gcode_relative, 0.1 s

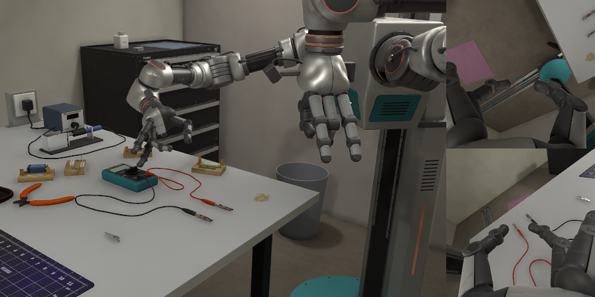R 588 99 899, -33 88 -34, 92 23 -32, 33, tips 0 -30 144, 23 103 129, 0 21 146, -23 100 132. L 384 502 1021, 0 0 -100, 0 -100 0, 36, tips 0 30 130, 23 -102 130, 0 -23 129, -23 -102 130. Base. Camera 663 1194 1249, -17 -93 -31, -99 17 2

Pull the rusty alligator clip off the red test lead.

T1 G91 G1 X0.0 Y0.0 Z0.0 A0.0 B0.0 C0.0 S36.1
T1 M100 (ring) 0.0 1.8 -1.2
T2 G91 G1 X-0.7 Y0.5 Z-2.8 A0.0 B0.0 C0.0 S36.4
